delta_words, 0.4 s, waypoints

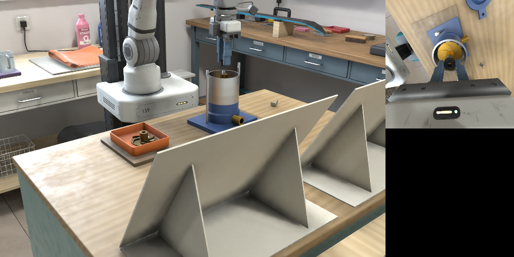R 94 314 1263, 0 100 0, 39 0 -92, 26. Camera 532, 0 39 92, 100 0 0

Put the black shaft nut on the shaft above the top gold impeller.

R left 1 down 20 tipaway 0 close 12
